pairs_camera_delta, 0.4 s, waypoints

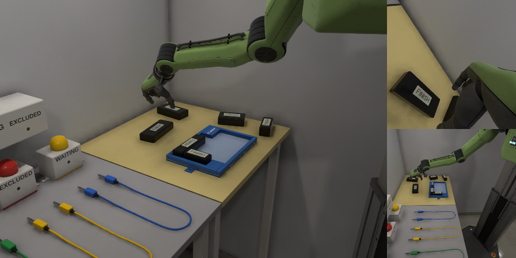R -107 -86 1204, 28 62 73, -84 -21 50, 49, tips 15 3 124, 14 90 125, 6 44 74, -10 40 66. Base. Camera 546, 1 -91 -42

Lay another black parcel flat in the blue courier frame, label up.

position x=-22 y=-6 z=+5 rotation rx=+1.9 ry=-4.8 rz=-7.2 grip=-1 thumb thumb_x=+0 thumb_y=+0 thumb_z=+0 index index_x=+0 index_y=+0 index_z=+0 middle middle_x=+0 middle_y=+0 middle_z=+0 ring ring_x=+0 ring_y=+0 ring_z=+0 | base forward=+0 left=+0 turn_left=+0.0
